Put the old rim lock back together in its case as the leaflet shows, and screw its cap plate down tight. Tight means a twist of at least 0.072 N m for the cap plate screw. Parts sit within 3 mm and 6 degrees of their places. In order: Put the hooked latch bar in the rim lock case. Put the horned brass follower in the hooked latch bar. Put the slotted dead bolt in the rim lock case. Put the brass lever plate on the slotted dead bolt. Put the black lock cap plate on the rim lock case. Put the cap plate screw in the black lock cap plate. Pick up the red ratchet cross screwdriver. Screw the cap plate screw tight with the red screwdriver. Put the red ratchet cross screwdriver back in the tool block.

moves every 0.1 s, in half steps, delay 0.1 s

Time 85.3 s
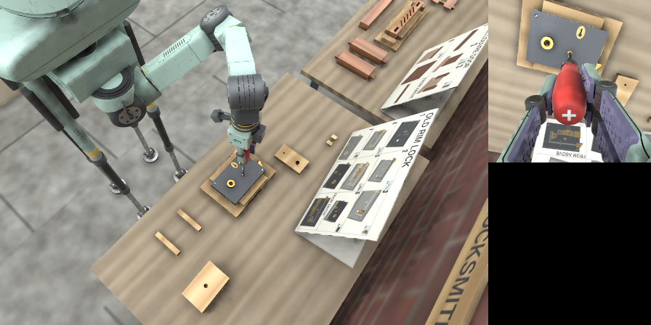C564 R504687348502600498551501586026e487658432

R500514500500594502500e504512501
R500514500500572502500e506516501
R500514500500540502500e508516499
R500514498502516502500
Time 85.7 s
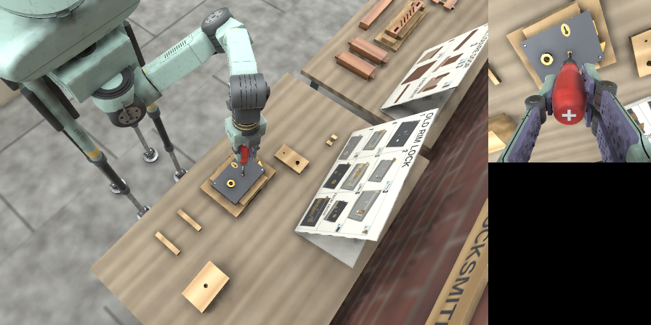C564 R504687348501600497591501542026e488660432

hold
hold
R500514500500474502500
R500514500500446502500
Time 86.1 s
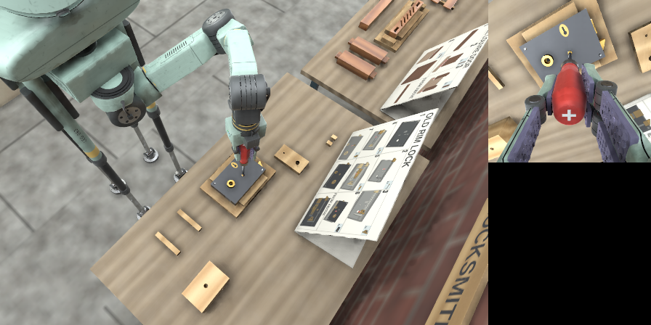C564 R504687348501600498592500540026e488661431

R500514500500418502500
R500514500500398502500e468454511
R500514500500386502500e468454509
R500514500500386502500e483476504
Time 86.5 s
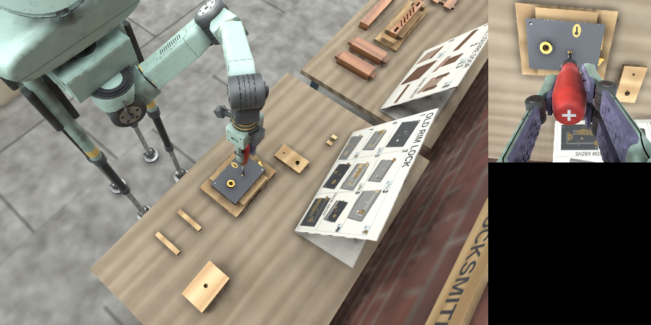C564 R504687348502600498549501587026e484654433

R500514498502386502500e500498500
R500514498500384502500e509510495
R500514500500382502500e502502498
R500514500500384502500e502502500
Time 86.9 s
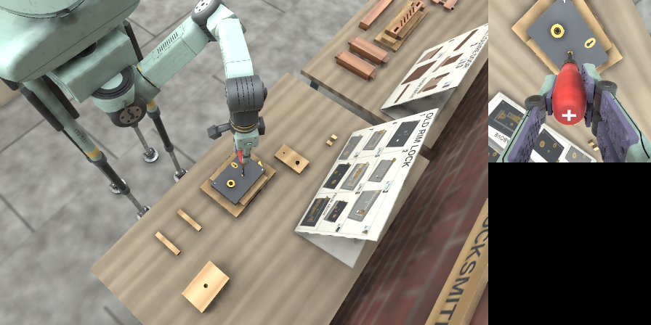C564 R504687348503600500470501595026e482650433

R500514500500384502500e504506499
R500514500500386502500e502502498
R500514500500382502500e502504498
R500514500500384502500e506508499
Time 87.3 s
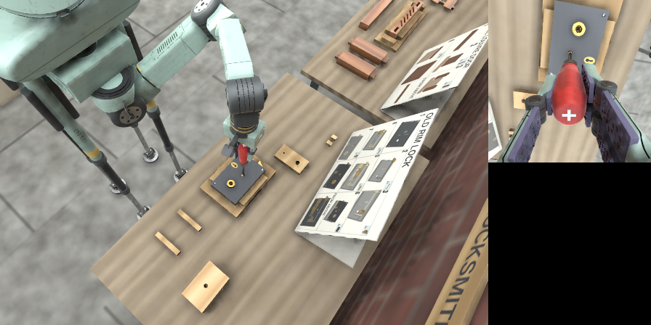C564 R504687348502600501409501541026e482649432

R502514500500386502500e502502498
R502514500500384502500e502504498
R500514498500382500500e506510499
R500514498502384500500e502502500
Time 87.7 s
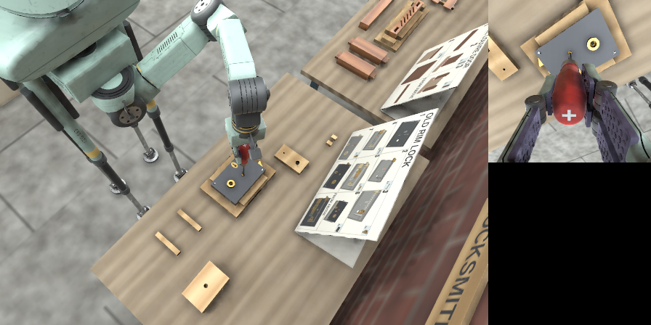C564 R504687348500600502409501460026e482649431

R500514498502384502500e502502502
R502514500500386500500e503510505
R500514500500386500500e503510505
R502514500500386502500e501508504
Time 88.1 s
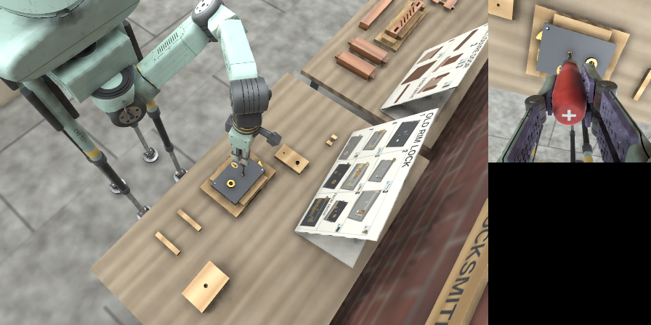C564 R504687348499600501468501405026e482650431

R500514500502382502500e501506504
R500514500502384502500e499504504
R500514500502384500500e501506506
R500514500502390502500e505514507
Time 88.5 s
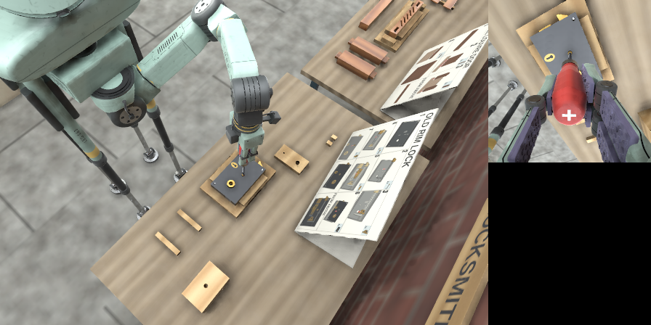C564 R504687348498600499550500413026e482650432

R502514500502406502500e501506504
R502514500502434502500e502506502
R500514500502484502500e512520500
R500514500502536500500
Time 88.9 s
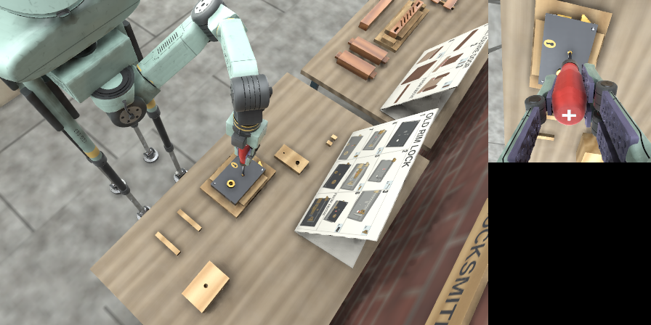C564 R504687348499600498589500454026e482650433

R500514500502578502500
R500514500502602502500
R500514502500616502500e517528493
R500514502500616502500e502504500
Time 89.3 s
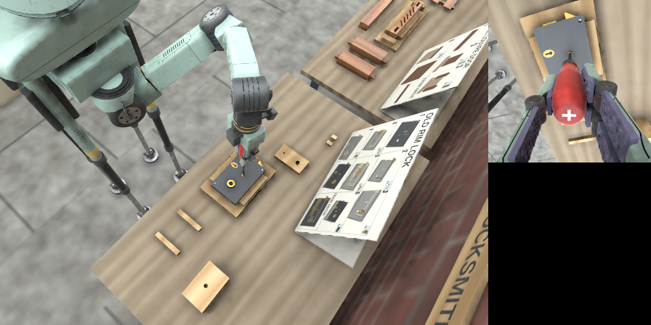C564 R504687348498600500549501413026e487657431

R500514502502616502500e502504500
R500514500502616500500e505506497
R502514500502618500500e502504498
R502514500502616500500e500502500
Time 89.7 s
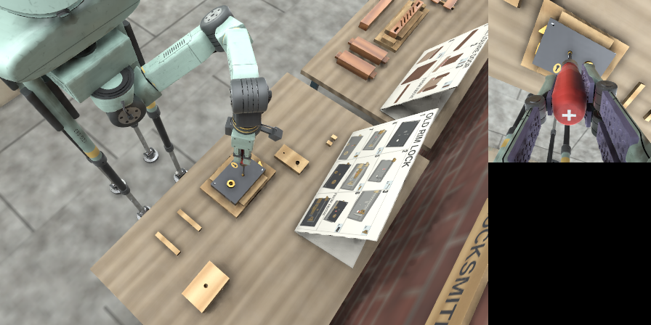C564 R504687348499600501468501405026e487657430

R502514500502616500500e500502502
R502514500502616500500e499502504
R502514500502616500500e504510503
R502514500500616500500e501506504
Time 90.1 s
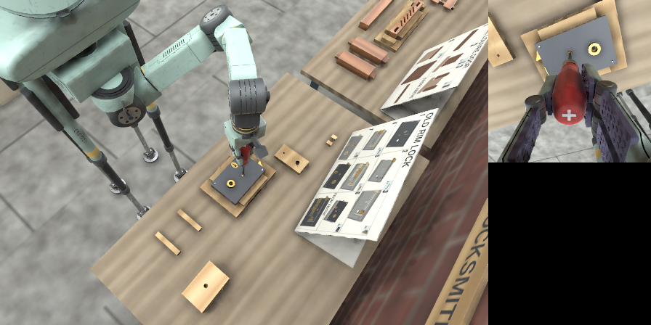C564 R504687348501600502408501460026e487657430

R502514500502616500500e503510505
R502514500500616500500e501508506
R502514498502616502500e495500507
R502514498502616502500e499506506
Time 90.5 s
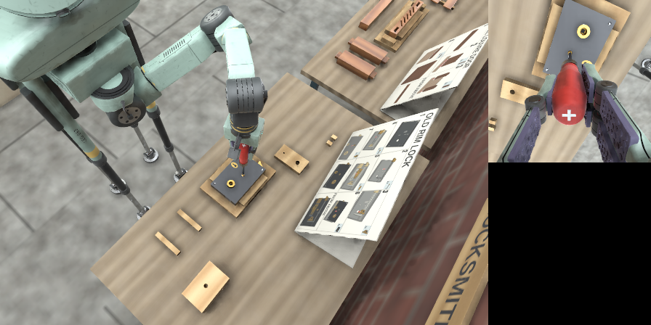C564 R504687348502600501409502542026e487658430

R502514498500616500500e501510506
R502514500500616500500e501510508
R502514500500614500500e505516505
R500514498500618500500e501510508
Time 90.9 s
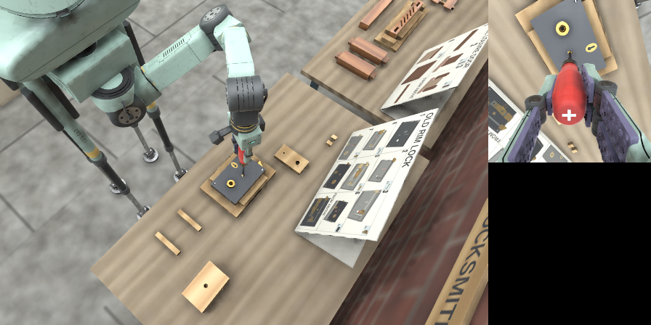C564 R504687348503600499470501595026e487658431

R500514498502616500500e497500506
R500514498502616502500e504510501
R500514498500614502500e501508504
R500514498500612502500e508518501
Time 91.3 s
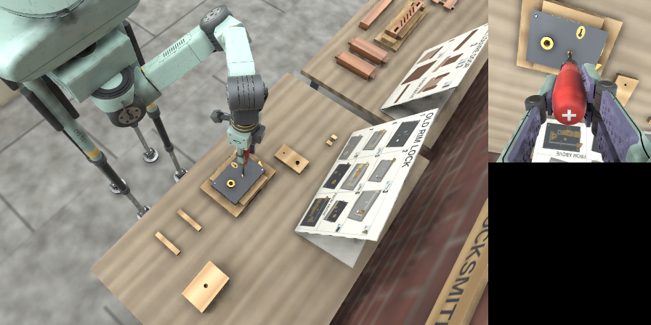C564 R504687348502600498551501586026e487658432

R500514500500594502500e517534496
R500514498502572502500e519536493
R500514500500542502500
R500514500
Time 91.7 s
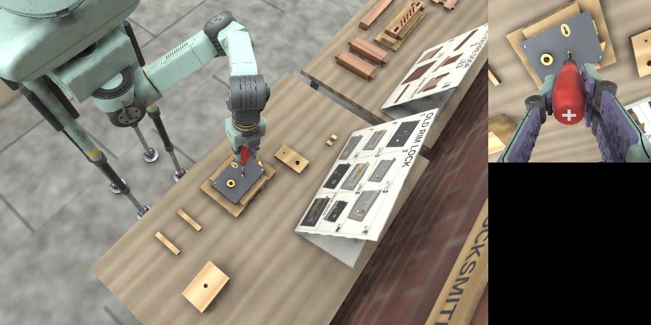C564 R504687348501600498591500541026e489662431

hold
hold
R500514498502476502500
R500514498502448502500
